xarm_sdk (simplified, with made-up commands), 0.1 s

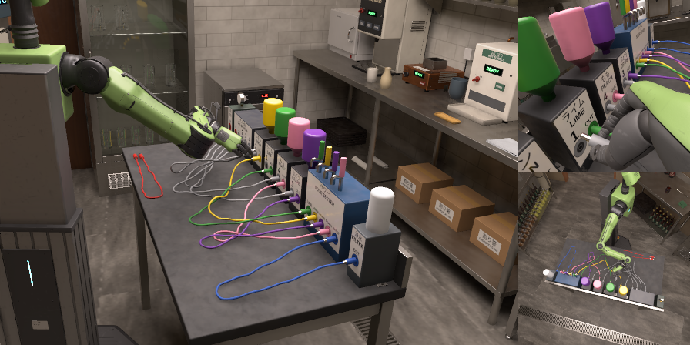R 342 -616 131, 37 -63 -68, -85 -52 2, 3, tips 17 34 124, 16 60 125, 6 45 63, -10 43 56. Base. Camera -1358 -573 845, 90 -5 -42, -3 -100 4
arm.set_servo_cartesian([341.8, -616.2, 131.2, 178.3, -46.8, -57.3])
arm.set_gripper_position(30)
arm.move_thumb(17.0, 33.9, 124.3)
arm.move_index(15.5, 59.9, 125.5)
arm.move_middle(6.3, 44.8, 62.5)
arm.move_ring(-9.9, 42.9, 55.9)
base.move(0.0, 0.0, 0.0)

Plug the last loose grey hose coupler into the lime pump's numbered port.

arm.set_servo_cartesian([343.8, -615.4, 131.0, 177.9, -46.7, -57.2])
arm.set_gripper_position(0)
arm.move_thumb(16.0, 43.9, 121.3)
arm.move_index(16.6, 50.6, 122.5)
arm.move_middle(6.2, 44.4, 63.3)
arm.move_ring(-9.9, 42.8, 55.8)
base.move(0.9, 0.0, 0.1)
